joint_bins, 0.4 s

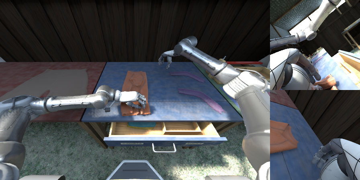R joints 66 51 -49 82 75 -62 5, 805 -236 914, 4 3 -100, 82 57 6, 49, tips 13 18 134, 25 83 135, 6 84 135, -11 84 131. L joints 50 54 -67 131 83 -18 -18, 455 -38 838, 0 -59 -81, 0 81 -59, 12, tips 16 -37 134, 25 -64 135, 6 -65 135, -11 -65 132. Torso joints 601. Base. Head 0 45. Camera 137 0 1302, 70 0 -71, 0 -100 0

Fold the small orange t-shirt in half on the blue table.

128 128 128 128 128 128 128 121 128 128 128 128 128 128 128 128 128 128 128 128 130 136 130 132 144 129 117 56 128 128 128 128 127 129 128 127 128 128 125 128 128 128 128 128 128 128
